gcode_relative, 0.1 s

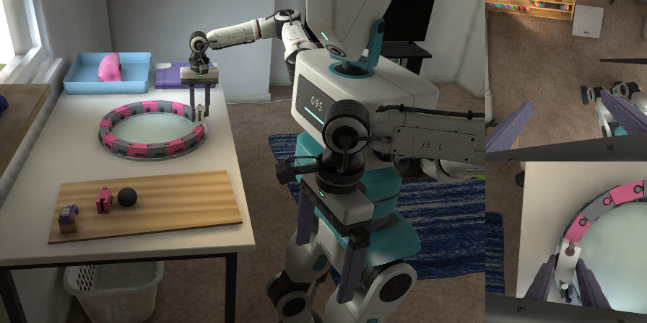R 235 -633 87, 0 1 -100, 97 -25 0, 38. L 319 353 276, 0 0 -100, 0 -100 0, 128. Base. Camera 663 817 821, -33 -78 -53, -93 36 3

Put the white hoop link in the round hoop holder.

T1 G91 G1 X-0.1 Y-1.5 Z-0.5 A0.0 B0.0 C0.0 S0.0
